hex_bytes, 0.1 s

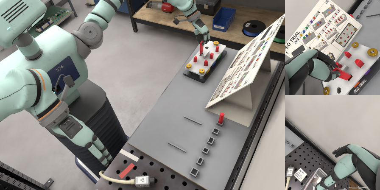R -201 464 223, 0 100 0, 76 0 -65, 81, tips 13 -10 103, 18 89 104, 3 89 105. L 167 722 862, 2 100 -2, -71 3 71, 6, tips 13 -30 104, 18 -49 105, 4 -48 105. Base. Camera 866, -14 78 62, 98 18 0

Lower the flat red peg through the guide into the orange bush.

800800800800800800000800800800800800800800800800802804810800800800FFF800800800800800800800800800800800800
